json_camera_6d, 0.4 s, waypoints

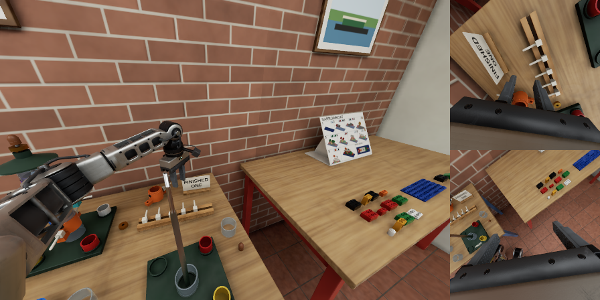R 363 25 97, 3 49 87, 100 3 -5, 110. L -183 123 598, 0 90 43, -38 40 -84, 36. Base. Camera 498, 0 -90 -43
{"right": {"position": [0.363, 0.025, 0.097], "rotation": [0.050, -0.870, 0.491, 0.998, 0.028, -0.053], "gripper": 0.110}, "left": {"position": [-0.183, 0.123, 0.598], "rotation": [0.925, 0.160, -0.343, -0.379, 0.398, -0.835], "gripper": 0.036}, "base": [0.000, 0.000, 0.000]}

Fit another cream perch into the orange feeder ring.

{"right": {"position": [0.363, 0.025, 0.097], "rotation": [0.050, -0.870, 0.491, 0.998, 0.028, -0.053], "gripper": 0.110}, "left": {"position": [-0.128, 0.171, 0.578], "rotation": [0.418, 0.386, -0.822, -0.908, 0.185, -0.376], "gripper": 0.036}, "base": [0.000, 0.000, 0.000]}
